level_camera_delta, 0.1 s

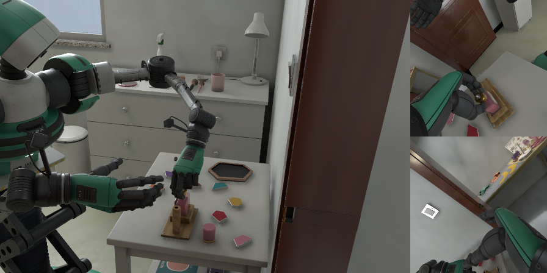R -127 407 719, 59 8 80, 80 5 -59, 96, tips 15 -12 123, 21 106 124, 4 106 125, -13 107 122, -28 104 102. L -43 613 976, -1 100 1, 35 0 94, 20, tips 15 -30 124, 24 -65 125, 6 -65 125, -10 -42 56, -22 -42 51. Camera 708, 2 41 91, 100 -4 0

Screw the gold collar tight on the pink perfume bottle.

R500500500500500500500 L500499499499550501485t500491497i498504499m500505498r500500500l500500500
